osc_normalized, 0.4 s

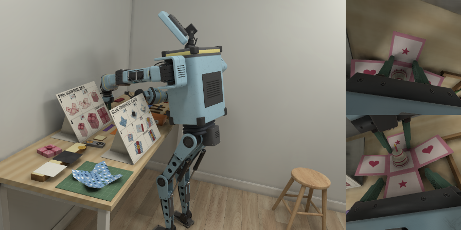R 503 123 22, 60 26 -75, 38 -92 -1, 110. L 599 162 14, -8 -4 -100, 40 -92 1, 49. Base. Camera -922 1574 727, 53 -79 -32, -81 -58 11

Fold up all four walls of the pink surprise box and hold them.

[0.054, 0.026, 0.067, 0.070, -0.164, -0.001, -1.00, 0.000, 0.000, 0.000, 0.000, 0.000, 0.000, 0.11, 0.000, 0.000, 0.000]
